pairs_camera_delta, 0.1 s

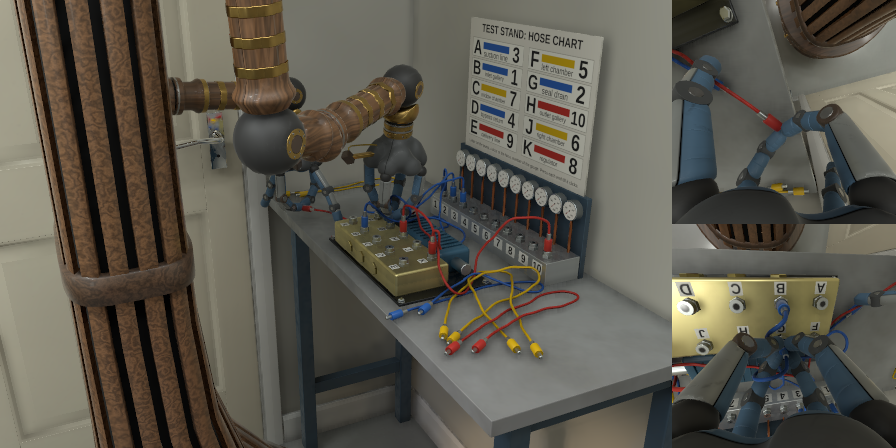R 118 -28 1514, -4 86 51, 38 -46 81, 8, tips 0 -14 178, 13 1 179, 0 14 179, -14 0 179. L -86 -35 1721, 9 94 32, -63 30 -71, 0, tips 0 8 161, 116 0 177, 0 -10 161, -126 0 173. Camera 1485, -3 -93 -38

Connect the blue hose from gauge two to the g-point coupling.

R: position x=-1 y=-2 z=+0 rotation rx=+0.1 ry=-0.1 rz=+0.2 grip=-8 thumb thumb_x=+0 thumb_y=+29 thumb_z=-21 index index_x=-44 index_y=+0 index_z=-35 middle middle_x=+1 middle_y=-41 middle_z=-35 ring ring_x=+43 ring_y=+0 ring_z=-34 | L: position x=+3 y=+14 z=-2 rotation rx=+1.1 ry=+2.4 rz=+1.9 thumb thumb_x=+0 thumb_y=-15 thumb_z=-14 index index_x=-1 index_y=+0 index_z=+0 middle middle_x=+0 middle_y=+24 middle_z=-22 ring ring_x=-3 ring_y=+0 ring_z=-2
